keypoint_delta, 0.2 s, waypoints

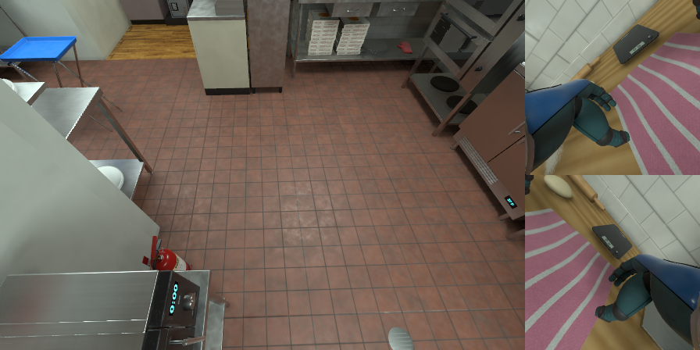R 2139 766 -715, 2 100 1, 97 -2 22, 56, tips 15 11 124, 21 82 125, 4 82 125. L 2086 765 -478, 2 100 1, -97 2 -23, 56, tips 15 -11 124, 21 -82 125, 4 -82 125. Base. Camera 838, 0 83 56, 100 1 0

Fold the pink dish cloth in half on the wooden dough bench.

R499527500506499500497499499t500500500i500500500m500500500 L499527500500500501500500500t500500500i500500500m500499501 B500501500
